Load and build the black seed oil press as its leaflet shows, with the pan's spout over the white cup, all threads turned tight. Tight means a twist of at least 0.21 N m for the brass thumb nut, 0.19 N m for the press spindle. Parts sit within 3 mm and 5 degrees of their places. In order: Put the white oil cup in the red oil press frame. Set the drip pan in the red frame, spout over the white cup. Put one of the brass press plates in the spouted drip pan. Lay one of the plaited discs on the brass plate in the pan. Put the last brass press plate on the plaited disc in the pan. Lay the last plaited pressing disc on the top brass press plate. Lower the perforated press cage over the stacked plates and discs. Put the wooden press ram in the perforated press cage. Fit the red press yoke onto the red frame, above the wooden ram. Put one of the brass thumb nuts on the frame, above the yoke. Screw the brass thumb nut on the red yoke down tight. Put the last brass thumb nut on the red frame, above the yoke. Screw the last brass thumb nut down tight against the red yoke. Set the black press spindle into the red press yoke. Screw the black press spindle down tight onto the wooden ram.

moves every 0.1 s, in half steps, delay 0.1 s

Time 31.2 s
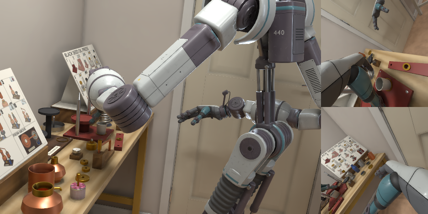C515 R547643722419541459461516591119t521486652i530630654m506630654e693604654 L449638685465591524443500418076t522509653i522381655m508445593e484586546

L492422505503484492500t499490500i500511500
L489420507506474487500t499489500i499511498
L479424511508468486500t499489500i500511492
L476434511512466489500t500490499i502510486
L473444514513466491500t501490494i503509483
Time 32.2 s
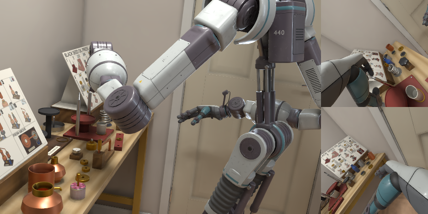C515 R547643722419541459461516591119t521486652i530630654m506630654e693604654 L435607691468592523493522403025t524476635i525416635m508445593e484588549

L445498513511466493500t500491499i500502500e528540539
L445504513511466493500
L446510511511464493500t500498500
L447514509511464493500t500499500
L447520509511466493500t500501500
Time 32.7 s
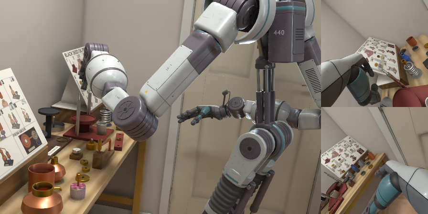C515 R547643722419541459461516591119t521486652i530630654m506630654e693604654 L421607694468592523526532409014t524466633i526418635m508445593e490597559

L446522507510466492500i500503499m500500499
L447526505505466489500t501500500i500501500m500500501
L450528504501468484500t500498500m500500501
L454530506496470481500i500499500m500500501
L456532506492472479500t500499500i500499500
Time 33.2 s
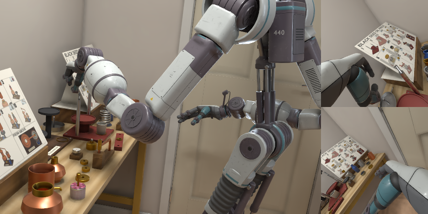C515 R547643722419541459461516591119t521486652i530630654m506630654e693604654 L407613695474595519556531423013t524466633i526419635m508446593e496605573

L461532506489474476500
L463534503487476475500
L463538503484476476500
L465544504484476476500
L466556502487480483500
